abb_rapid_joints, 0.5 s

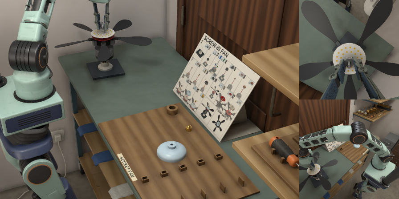R joints -50 45 -14 67 10 69 172, 487 412 245, 0 0 -100, -69 72 0, 25. Torso joints 434. Base. Camera -299 -1432 1122, 41 73 -54, 87 -49 -1
MoveAbsJ [-49.8,45.2,-13.9,66.9,10.4,69.0,172.2], vmax, fine, tool0;
g_MoveTo 24.9;
Set_torso [434.2];
Set_base [0.0,0.0,0.0];

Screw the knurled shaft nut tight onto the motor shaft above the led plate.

MoveAbsJ [-49.8,45.1,-13.6,67.2,10.3,68.9,171.7], vmax, fine, tool0;
g_MoveTo 40.7;
Set_base [-0.1,0.2,0.0];
